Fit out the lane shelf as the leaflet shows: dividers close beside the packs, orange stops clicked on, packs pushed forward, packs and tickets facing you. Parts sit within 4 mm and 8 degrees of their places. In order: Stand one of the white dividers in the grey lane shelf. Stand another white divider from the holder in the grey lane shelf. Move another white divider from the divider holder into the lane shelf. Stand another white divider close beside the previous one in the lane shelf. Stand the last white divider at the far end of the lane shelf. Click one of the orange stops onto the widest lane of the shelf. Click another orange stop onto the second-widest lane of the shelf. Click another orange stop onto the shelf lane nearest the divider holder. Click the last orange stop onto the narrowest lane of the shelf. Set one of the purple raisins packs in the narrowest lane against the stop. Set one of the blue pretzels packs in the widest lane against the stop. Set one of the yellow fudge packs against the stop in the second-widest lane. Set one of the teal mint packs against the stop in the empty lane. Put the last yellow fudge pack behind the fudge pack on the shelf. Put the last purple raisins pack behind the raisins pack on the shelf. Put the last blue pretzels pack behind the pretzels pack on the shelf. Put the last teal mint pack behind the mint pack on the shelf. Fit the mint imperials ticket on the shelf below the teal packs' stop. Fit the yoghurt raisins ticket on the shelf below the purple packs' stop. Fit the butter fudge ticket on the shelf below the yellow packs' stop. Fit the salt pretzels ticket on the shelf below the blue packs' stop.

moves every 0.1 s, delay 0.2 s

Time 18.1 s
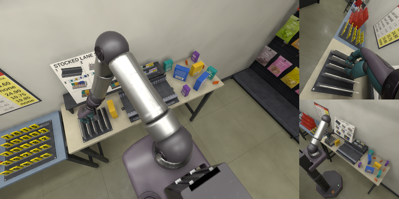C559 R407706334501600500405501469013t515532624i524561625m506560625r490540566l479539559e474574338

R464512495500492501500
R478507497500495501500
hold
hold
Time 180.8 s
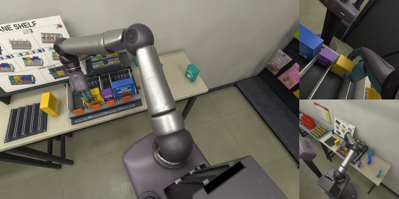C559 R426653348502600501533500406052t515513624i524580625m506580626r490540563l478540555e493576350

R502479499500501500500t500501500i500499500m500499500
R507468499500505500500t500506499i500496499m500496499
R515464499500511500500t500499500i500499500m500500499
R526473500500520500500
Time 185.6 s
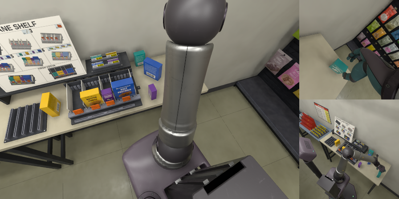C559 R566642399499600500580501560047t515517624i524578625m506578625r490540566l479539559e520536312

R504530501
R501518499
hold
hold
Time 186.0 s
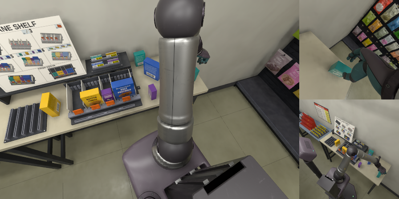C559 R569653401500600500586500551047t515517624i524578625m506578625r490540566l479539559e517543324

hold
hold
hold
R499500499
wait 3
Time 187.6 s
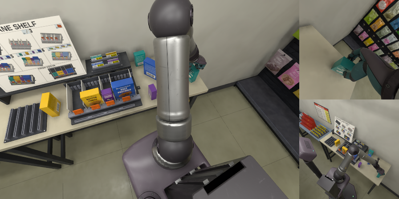C559 R568663401500600500586500551038t515521624i524573625m506574625r490540566l479539559e514548331

Rt499504500i500499500m500494500
Rt499499500m500494500
Rt500505499i500497499m500498499
Rt501516496i499491498m500494497r500500498l500501498
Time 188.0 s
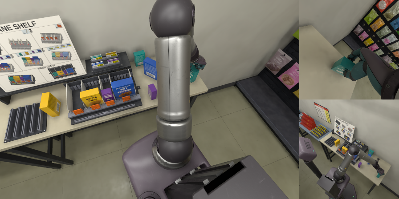C559 R568663401500600500586500551032t515523625i524570626m506570626r490540566l479539559e514548331

Rt503528492i498487497m499490495r500500497l501500497
Rt503530490i498486496m499487495
R500498499i498485496m499486495r500500497l501501498
R500489499r500500497l501501498
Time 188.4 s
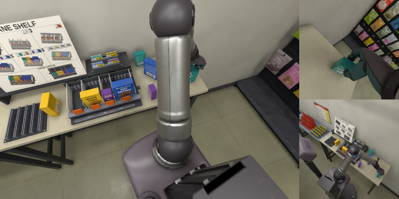C559 R568663401500600500586500551029t515524624i524568625m506569625r490540564l479539558e514548331

R500478499l500500498
R501462499r500500497l500500498
R501449499
R499438499r500501497l500501498
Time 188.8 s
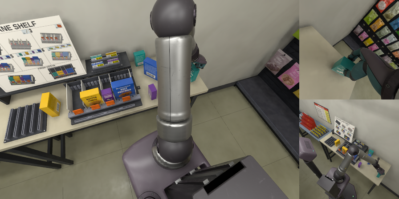C559 R568660401500600500586500551028t515525624i523569625m506568625r490540561l479540555e515546329

R496433497500499500500
R486435493500496500500
R474440489499493500500r500501498l500501499
R458456484499490500500
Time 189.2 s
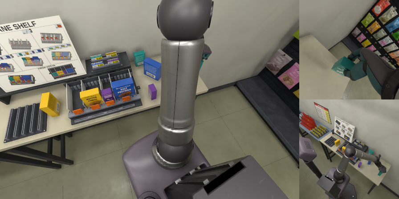C559 R568641401500600500586500551028t515525624i523569625m506568625r490541558l479541553e518539316

R446471480499487500500
R438485477499486499500r500501499l500501499
R435492476499485499500
R435496476499485500500
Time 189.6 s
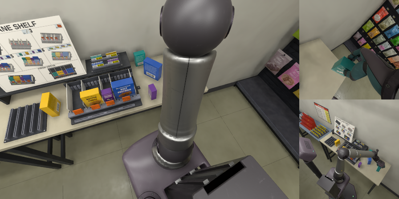C559 R555624397500600500580500560028t515525624i523569625m506568625r490542556l478541552e518533300

R435498476499484500500
R435498476499484500500
R434498475499484500500
R435498475499485500500
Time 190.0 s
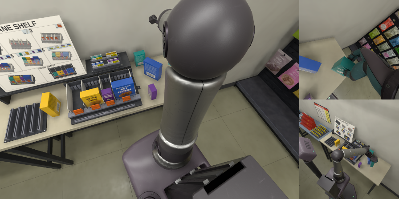C559 R533622389502600499568500574028t515525624i523569625m506568625r490542556l478542551e518530288

R435498476499485500500
R435497476499485499500
R435497476499484499500
R435498476499484499500
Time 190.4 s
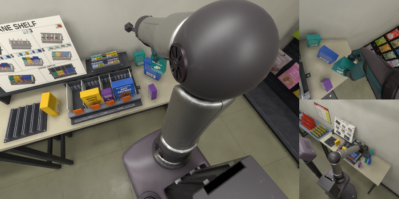C559 R510622380503600499553500585028t515525624i523569625m506568625r490542556l478542551e520530281

R435498476500484500500
R435498476500485500500
R435497476500485500500
R435497476499485499500
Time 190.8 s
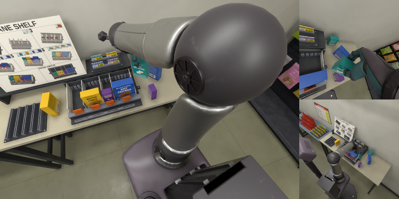C559 R487621372504600499536500593028t515525624i523569625m506568625r490542556l478542551e521530279

R435497476499484499500
R435497476499484500500
R435498476500484500500
R436498475500485500500
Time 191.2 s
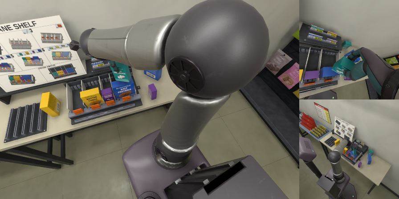C559 R464620364506600499518500598028t515525624i523569625m506568625r490542556l478542551e518530283

R436498475500485500500
R435497476500484500500
R435497476500484499500t502527491r499501500
R436497476500484499500
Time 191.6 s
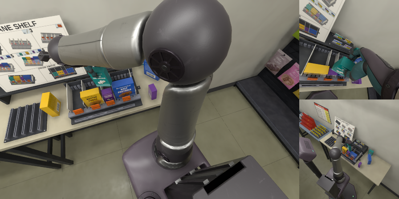C559 R441620356507600500500500600028t515525624i523569625m506568625r490542556l478542551e511531288

R437498476500485500500
R441501477500486500500e468511518
R448506480500487500500
R464513486500491500500
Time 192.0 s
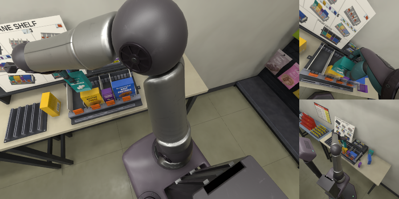C559 R419619348508600502481500598028t515525624i523568625m506568625r490543556l478542551e501534294

R481517492
R494513497
R500506499500499501500
hold
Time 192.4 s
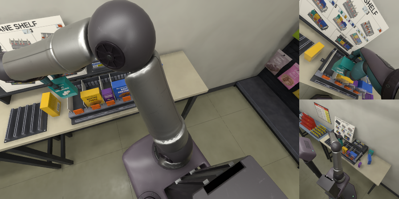C559 R404623342509600503469500595028t515525624i523568625m506568625r490543556l478542551e492538298

hold
hold
hold
hold
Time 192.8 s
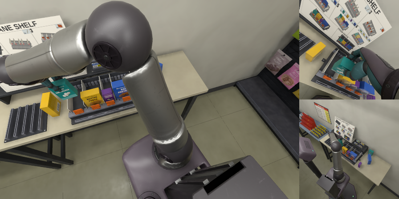C559 R403625342508600503469500595028t515525624i523568625m506568625r490543556l478542551e491538299

R502499500
R503499500
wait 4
R501507499
R500516499500499501500
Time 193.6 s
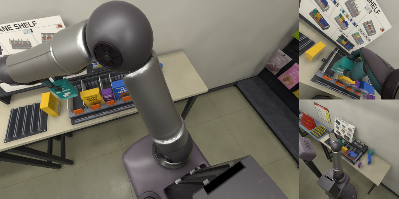C559 R404625342508600503469500595028t515525624i523568625m506568625r490543556l478542551e491538299

R500528499
R501533500
R502532499
R501525499
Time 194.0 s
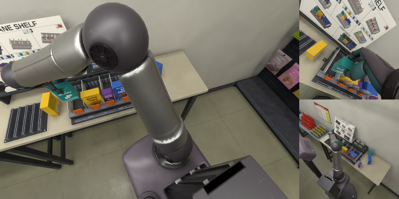C559 R403632342507600503468500595028t515525624i523568625m506568625r490543556l478542551e490539299

R500515498
R498508498500500501500
R499505499
R502508499499500502500
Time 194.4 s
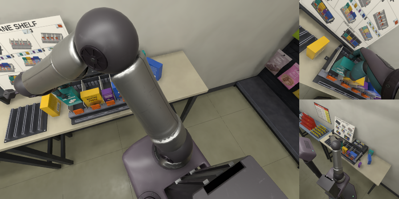C559 R403640342507600503468500595028t515525624i523568625m506568625r490543556l478542551e486541301

R505515500499500503500
R507522500498500505500
R508528500498500505500
R507529500498500505500
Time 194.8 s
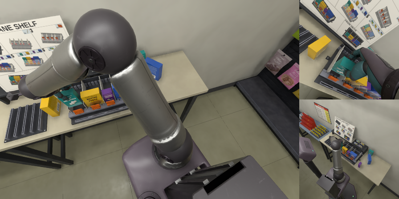C559 R403644342505600502468500595028t515525624i523568625m506568625r490543556l478542551e484541301

R505525499499500504500
R504519499
R502511498
R502504499
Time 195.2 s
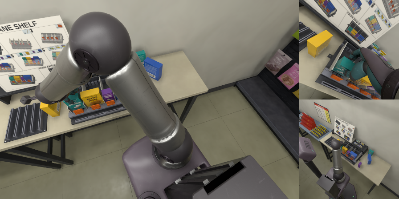C559 R405654342499600500468500595028t515525624i523568625m506568625r490543556l478542551e482543302

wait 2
Rt501514497i499492498m500493498
R501499500t499500500i500499500m500499500
R501498500t500498500i500502500m500502500
Rt500496500i500504500m500504500
Rt500491500i500510500m500510500r500499502l500499501
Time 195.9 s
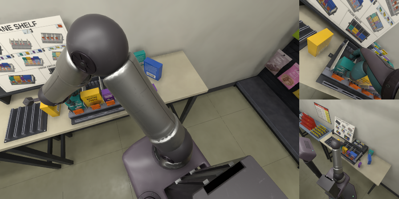C559 R405656342499600500468500595031t515523625i523569626m506569626r490543556l478542551e481544302

Rr501497503l501498505
Rt500495500i500505500m500505500r500499505l500498503
Rr500499503l501498505
Rt500501500r500500502l500500503
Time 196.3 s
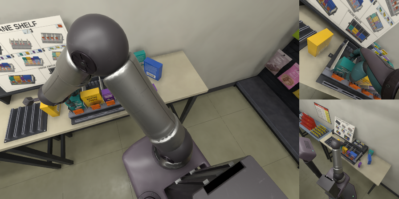C559 R405656342499600500468500595048t515515625i523578626m506578626r490541558l478541553e481544302

R501497500r500501504l500501503
R501490499r500500504l500500502
R502481499
R502471499
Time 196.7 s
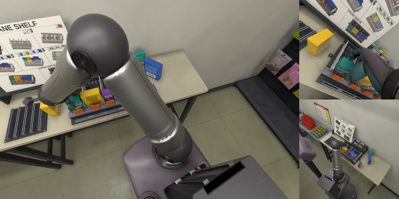C559 R405655342499600500468500595048t515516625i523578626m506578626r490541563l478540557e481544302

R502465500r500499501l501500501
R501467500l501500501
R501473500r500500501e514494500
R501484499r500500501l500499501
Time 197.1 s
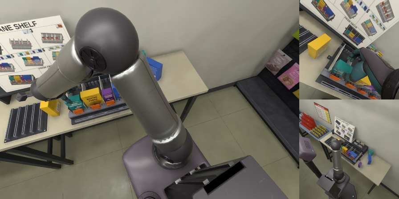C559 R405646342499600500468500595048t515516625i523578626m506578626r490540565l478540559e485541300

hold
hold
hold
B500501500
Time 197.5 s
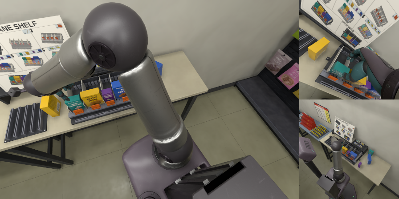C559 R405640342499600500468500595048t515516625i523578626m506578626r490540566l478539560e489539300

B498506500
B494516500
B488529500
B484541500
B481550500
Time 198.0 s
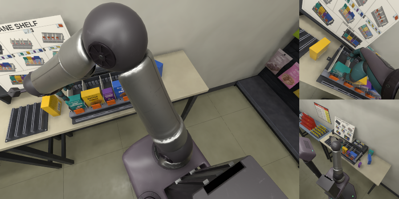C559 R405640341499600499468500595048t515516625i523578626m506578626r490540566l478539560e488539299

B479556500
B477560500
B476561500
B476560500
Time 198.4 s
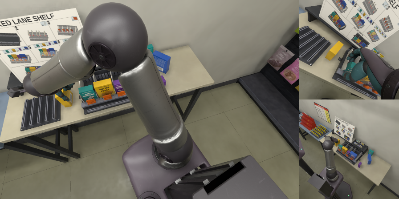C559 R405640341499600500468500595048t515516625i523578626m506578626r490540566l478539560e489539300

B478557500
B481551500
R502499501 B484543500
B487532500
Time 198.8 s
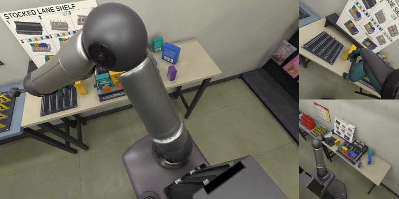C559 R405640342499600500468500595048t515516625i523578626m506578626r490540566l478539560e489539301

B492521500
hold
hold
hold
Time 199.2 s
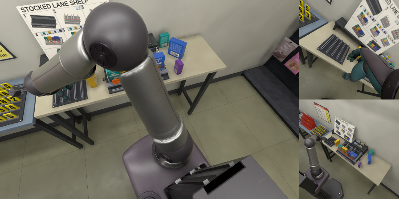C559 R406640342499600500468500595048t515516625i523578626m506578626r490540566l478539560e490539301

hold
hold
hold
hold
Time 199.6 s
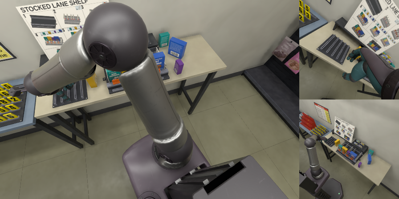C559 R405640342499600499468500595048t515516625i523578626m506578626r490540566l478539560e489539300

hold
R502500505500505501500t500498500i500501500m500502500
R503502512500512502500
R505504522499521503500
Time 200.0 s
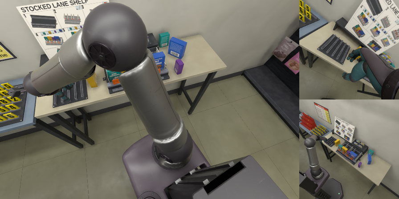C559 R405640342499600500468500595048t515516625i523578626m506578626r490540566l478539560e489539300

R506505529499527504500
R507506535500532504500
R507507537501535505500
R507507538501536505500
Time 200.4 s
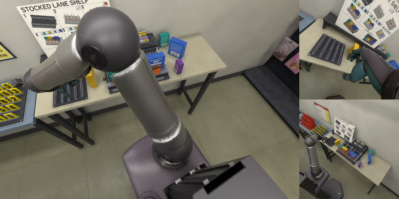C559 R406642349495600499492500600051t515514625i523579626m506580626r490540566l478539560e486541301

R507507538501536505500
R507507538502537505500
R507508538502537505500
R507508538503537504500e474528519
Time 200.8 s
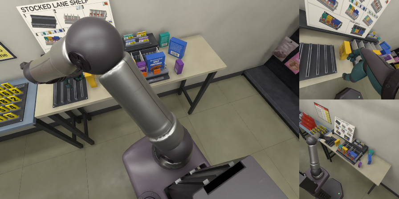C559 R408645363490599503535500594051t515514625i523579626m506580626r490540566l478539560e478547305

R507507538503536504500e475531521
R507507538504536503500e475535522
R507507537504536503500e475539522
R506507535504534502500e476542523
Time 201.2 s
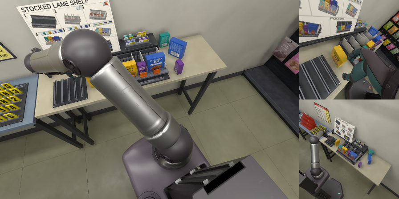C559 R410648377488599512572500570051t515514625i523579626m506580626r490540566l478539560e469556311

R506507533504531502500e479543523
R504505526504525502500
R504504518503518501500
R502501510502510501500
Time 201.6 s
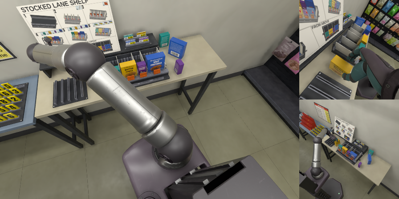C559 R411650389492598521593500536051t515514625i523579626m506580626r490540566l478539560e461569319

hold
R502499501
R502500499500500500500
hold
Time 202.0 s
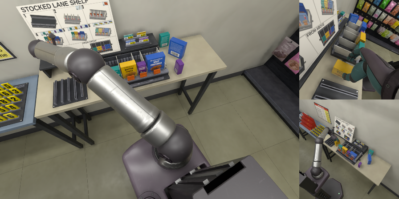C559 R412651393494597524597500524051t515514625i523579626m506580626r490540566l478539560e458577322

R501501500
R501507500
R502516500500501500500
R502521500
R501522500t500505500i500495500m500494500
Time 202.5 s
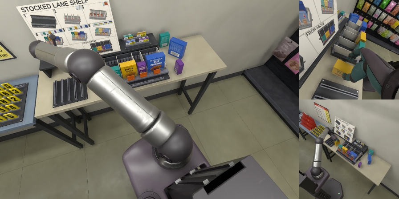C559 R412652393494597523597500524051t515514625i523579626m506580626r490540566l478539560e458577322

R501515500500501500500
R501508499t500505500i500495500
Rt500505500i500495500m500494500
Rt500505500i500494500m500494500
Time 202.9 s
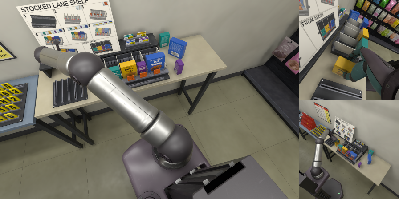C559 R412659393495597524597500523042t515518625i523575626m506575626r490540566l478539560e456581323

Ri500495500m500494500
Rt500501500i500499500m500499500
Rt501512498i500495499m500495498r500500499l501500499
Rt502523494i499490497m500490496r500500497l501500497
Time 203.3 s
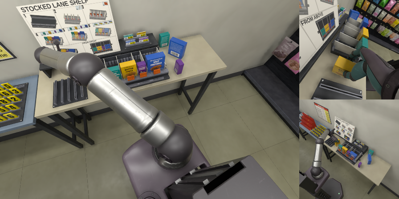C559 R412660393495597524598500522036t515520625i524571626m506571626r490540566l478539560e456581323

Rt503530490i499486496m500486494
Rr500500497
Rt503529491i498484496m499485495r500500497l501501497
R502497500
R502490500r500500497
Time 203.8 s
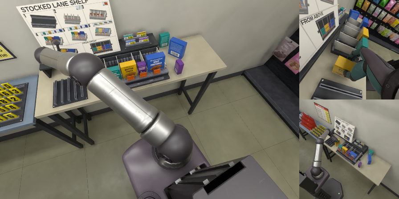C559 R412660393495597523598500522032t515523624i524570625m507570625r490540563l479539557e456581323

R502480500i498485496r500500497l500500498
R502465500
R503453501500498501500r500501497l500500498
R509447507500491501500
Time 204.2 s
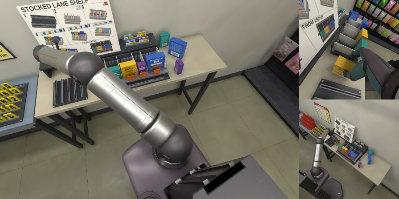C559 R412656393495597523598500522032t515523624i523570625m506570625r490540559l479540554e457580323

R517450515499482501500
R525462523498474502500r499501499l500501499e536456500
R529474528497469502500
R531482530497466502500
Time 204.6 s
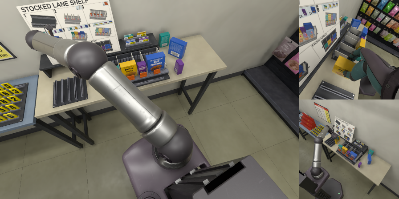C559 R415640396491597522594501535032t515523624i523570625m506570625r490541557l479540552e462570321

R532485530497465502500t502529491r500502499l500501499
R534485527497465502500
R536485524497466502500
R538485520497466501500
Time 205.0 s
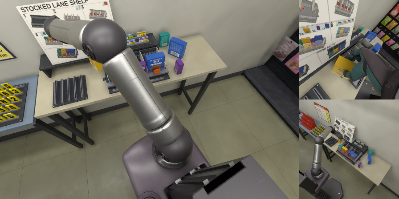C559 R424634406482598512573505568032t515523624i523570625m506570625r490542556l478541551e477556322

R540485517497465501500
R543486513497465501500
R546485509497465500500
R548486506497465500500e558490506
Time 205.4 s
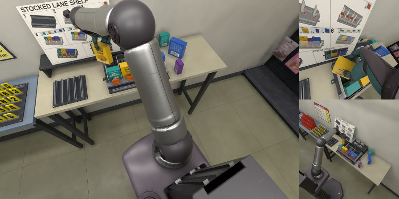C559 R437629413478598499539509592032t515523624i523570625m506570626r490543556l478542551e493548323

R548486503497465499500e558495507
R545487502497467499500e554499508
R541487501498471499500e546502508
R532489501498477499500
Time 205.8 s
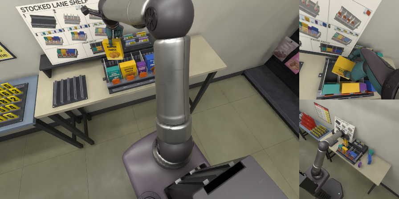C559 R453625414482597487499513599032t515523624i523570625m506570626r490543556l478542551e512544324

R524493500499483499500
R513496500499490500500
hold
hold
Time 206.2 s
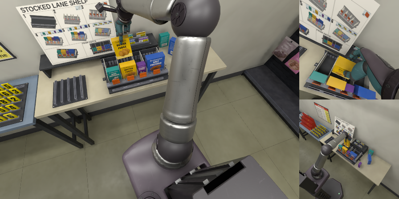C559 R463622415487597481473515595032t515523624i523570625m506570626r490543556l478542551e525544326

hold
hold
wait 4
R500507498
R499516498
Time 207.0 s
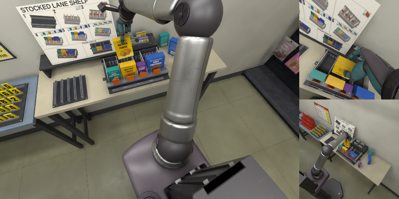C559 R464622415487597480471516594032t515523624i523570625m506570626r490543556l478542551e527545327

R499528498
R500533499
R500532499
R500525499
